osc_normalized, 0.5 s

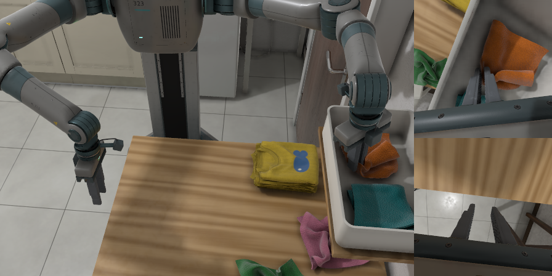R 658 -151 132, 13 0 -99, 99 -7 13, 37. L 699 555 341, -4 14 -99, -51 85 14, 8. Base. Camera 1389 198 1184, -68 -2 -74, -2 100 -1

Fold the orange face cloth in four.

[0.000, 0.000, 0.000, 0.000, 0.000, 0.000, 0.42, -0.024, 0.067, 0.121, 0.054, 0.005, -0.014, 0.92, 0.000, 0.000, 0.000]
